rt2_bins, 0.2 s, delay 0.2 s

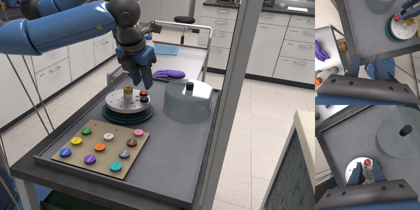R 536 -83 104, 19 33 -93, 86 -50 0, 31. L 449 134 158, 27 -22 -94, -62 -78 0, 40. Base. Camera 591 -760 417, -1 87 -50, 100 5 6

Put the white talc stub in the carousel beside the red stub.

0 113 90 128 127 129 122 164 128 128 128 128 128 128 148 128 128 128
